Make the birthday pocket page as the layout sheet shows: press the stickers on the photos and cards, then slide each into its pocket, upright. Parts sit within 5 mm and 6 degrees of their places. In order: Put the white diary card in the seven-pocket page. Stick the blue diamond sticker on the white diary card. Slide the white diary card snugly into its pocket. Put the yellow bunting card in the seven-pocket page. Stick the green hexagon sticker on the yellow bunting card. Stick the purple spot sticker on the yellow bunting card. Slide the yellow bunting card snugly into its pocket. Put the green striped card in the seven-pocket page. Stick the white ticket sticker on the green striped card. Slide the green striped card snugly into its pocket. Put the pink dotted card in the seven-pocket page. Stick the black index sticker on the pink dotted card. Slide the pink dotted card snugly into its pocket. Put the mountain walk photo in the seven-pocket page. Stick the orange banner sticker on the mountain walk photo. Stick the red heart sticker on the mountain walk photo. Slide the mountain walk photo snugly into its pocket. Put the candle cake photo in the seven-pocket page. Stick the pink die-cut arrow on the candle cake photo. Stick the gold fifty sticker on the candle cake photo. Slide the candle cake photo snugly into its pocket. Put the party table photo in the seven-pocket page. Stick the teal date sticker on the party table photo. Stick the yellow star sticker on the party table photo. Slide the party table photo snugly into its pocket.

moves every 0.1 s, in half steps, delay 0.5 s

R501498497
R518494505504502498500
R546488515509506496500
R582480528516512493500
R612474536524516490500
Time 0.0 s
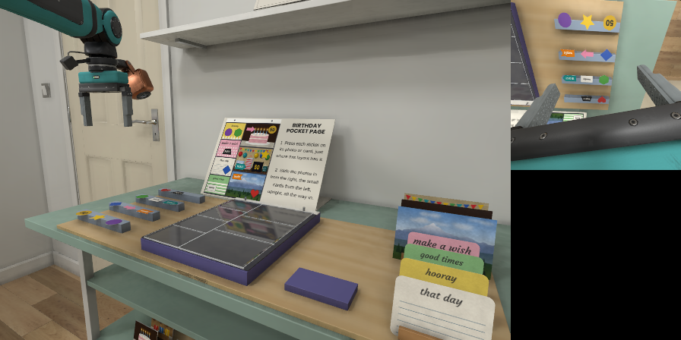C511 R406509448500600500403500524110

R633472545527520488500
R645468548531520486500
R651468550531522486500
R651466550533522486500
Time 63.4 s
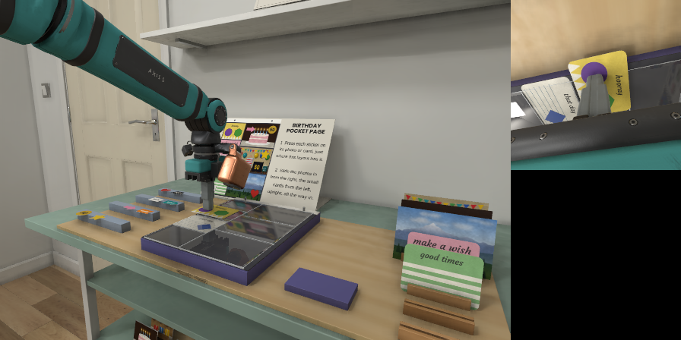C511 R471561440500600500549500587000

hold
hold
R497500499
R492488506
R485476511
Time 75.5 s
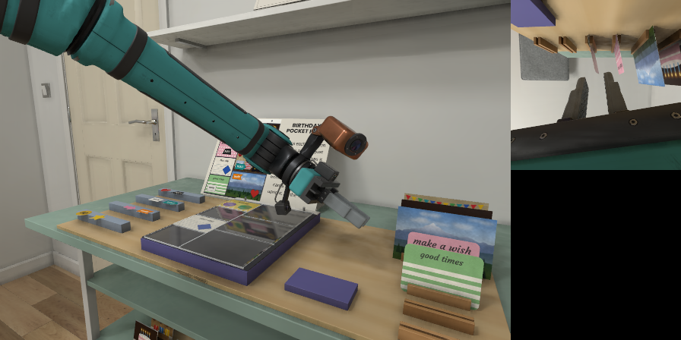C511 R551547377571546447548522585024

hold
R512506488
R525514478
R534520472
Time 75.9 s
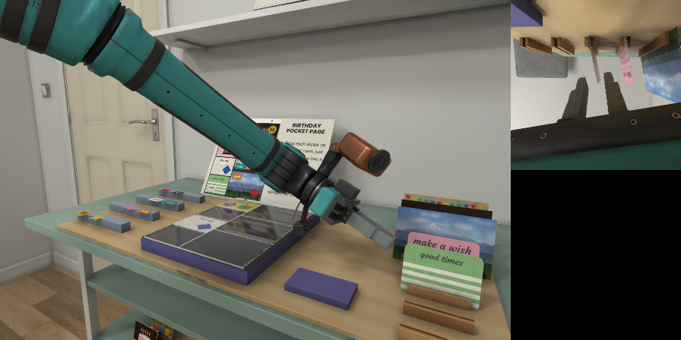C511 R558552371573543447548523584024

R532518473
R521512482
R510504489
hold
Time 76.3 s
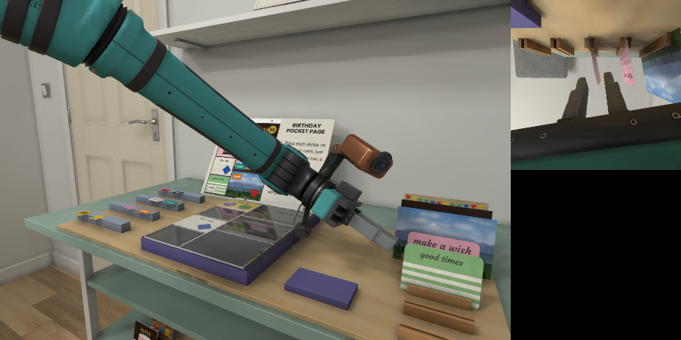C511 R559553370573543447548523584024

hold
R499498498502500499476
hold
hold
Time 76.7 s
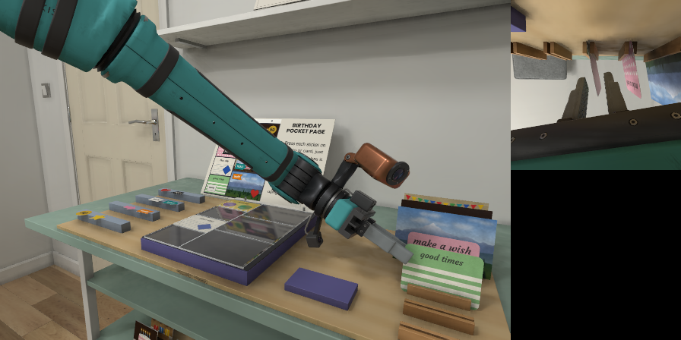C511 R564556367573543447548523584024

hold
R498492501
R501468506
R499442513498500501500
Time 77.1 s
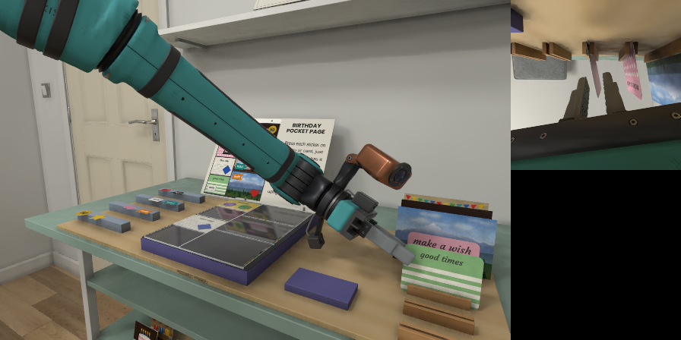C511 R564557367573543447548523584010

R477422532492496508500
R446418547484492518500
R415430559478488529500
R395444563474486535500
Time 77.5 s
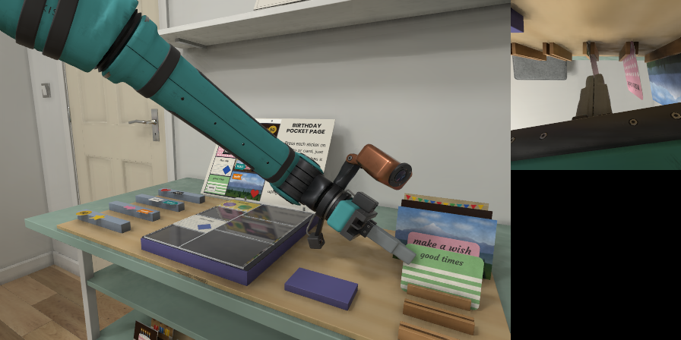C511 R564556366573543447549523584000

R384460564473486538500
R376472561471484539500
R371484559469484540500
R366492554469484540500
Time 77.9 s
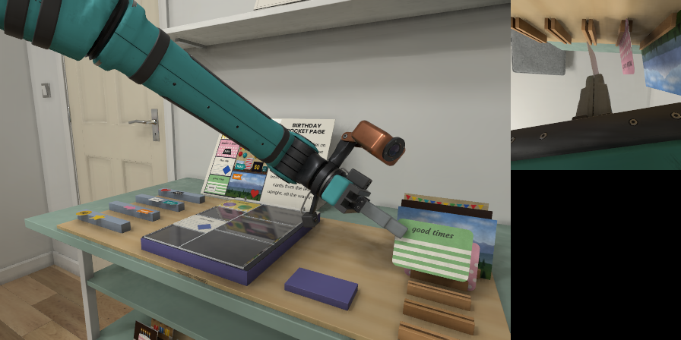C511 R560546371572544446545529584000

R363498551469486540500
R362502549469486540500
R360504548469486540500
R359504546470486541500
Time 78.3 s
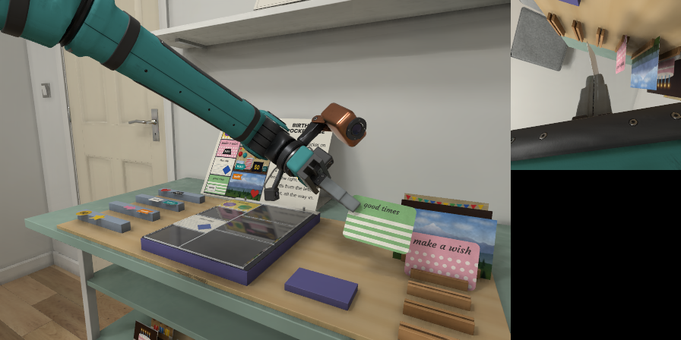C511 R543540381567549445531549581000

R359504546470486541500
R359504546470486541500
R360504548469486540500
R361504547467486540500
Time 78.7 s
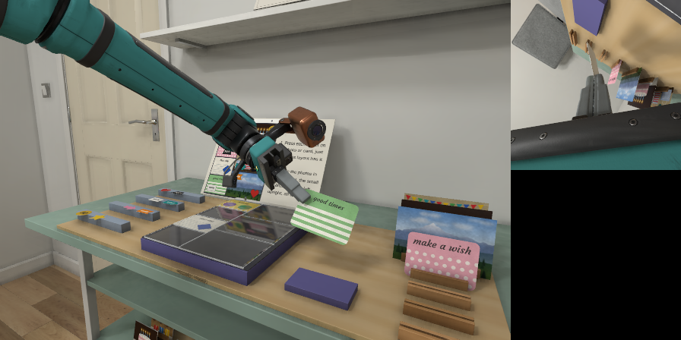C511 R523540389561553441513566574000

R361504547467486540500
R361504546468486542500
R361504546470486541500
R361504546469486540500
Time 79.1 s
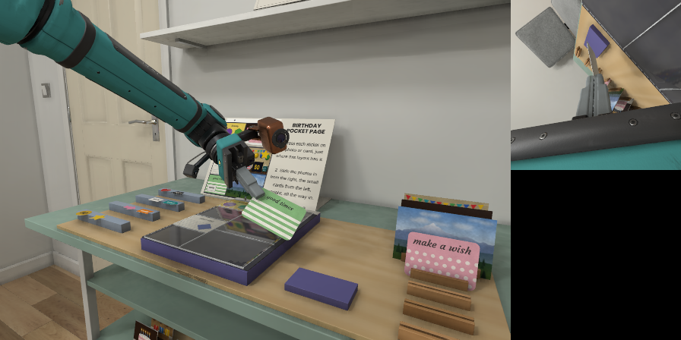C511 R502541397555555437492578562000

R368512547472488536500
R376522545477490532500
R403530538484494522500
R430532529
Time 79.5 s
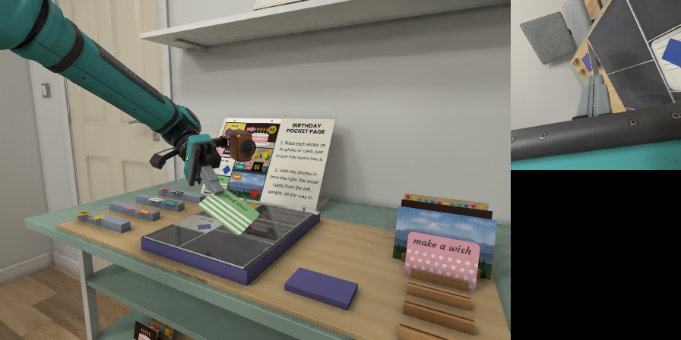C511 R481541404549555432471584546000

R459526516
R479516507499500503500
R492506501
hold
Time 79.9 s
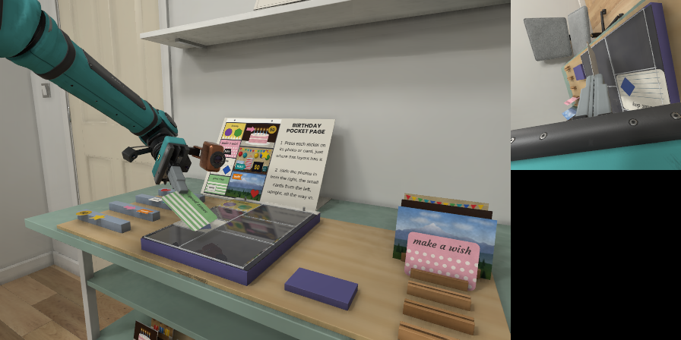C511 R461543411544553428452582532000

hold
hold
hold
R502498499
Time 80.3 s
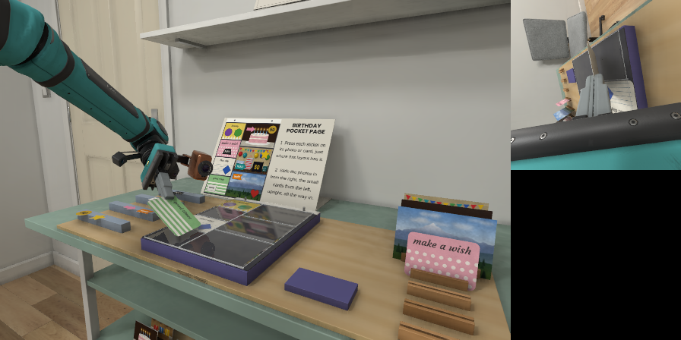C511 R454547414543553427449581529000

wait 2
R496514500499502503500
R488530503501502506500
R485542505501502508500
R484546507504500509500
R485548506506500508500
